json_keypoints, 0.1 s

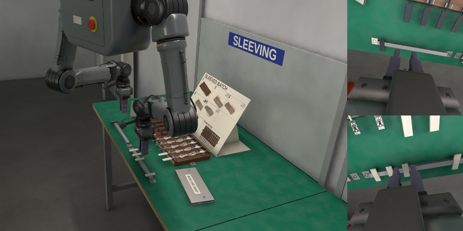R 151 -14 55, 0 0 -100, -34 -94 0, 23. L 272 288 116, 0 0 -100, -34 -94 0, 23. Base. Camera -681 -1003 809, 65 64 -41, 71 -70 4
{"right": {"points": [150.5, -14.2, 175.2, 158.0, 5.9, 55.2, 143.1, -34.9, 55.3]}, "left": {"points": [271.8, 287.7, 236.4, 264.5, 267.1, 116.5, 279.5, 307.9, 116.4]}, "base": [0.0, 0.0, 0.000]}

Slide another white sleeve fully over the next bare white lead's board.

{"right": {"points": [148.5, -13.5, 175.1, 155.8, 6.9, 55.1, 140.9, -33.9, 55.1]}, "left": {"points": [272.0, 287.6, 236.4, 264.7, 267.0, 116.5, 279.6, 307.7, 116.4]}, "base": [-0.1, 0.0, 0.000]}
